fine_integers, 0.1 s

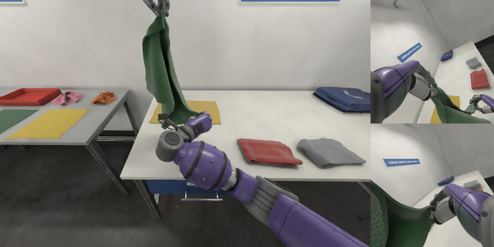R 600 -55 974, 91 -3 -42, 10 -96 28, 1, tips 17 43 122, 22 58 125, 4 60 124, -12 55 122. L 612 65 1303, 15 -29 -95, -45 83 -33, 0, tips 16 -42 123, 22 -57 126, 4 -56 125, -13 -52 121. Base. Head 0 40. Camera 182 0 1288, 76 0 -65, 0 -100 0
59984,-5524,97405,24795,3496,15752,134,1726,4254,12216,2196,5809,12478,396,5968,12449,-1238,5453,12178,61227,6533,130262,-7431,29327,-4940,0,1630,-4232,12261,2179,-5740,12591,379,-5644,12486,-1256,-5156,12137,0,0,0,10,7013

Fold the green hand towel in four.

59464,-7568,98190,24798,5310,14828,0,1863,6367,11206,1973,4404,11871,434,5283,12149,-1237,5394,12176,60627,8317,129392,-7712,29299,-4764,0,1714,-5648,11653,2028,-4581,12126,419,-5155,12249,-1257,-5149,12138,3,-7,0,13,7014
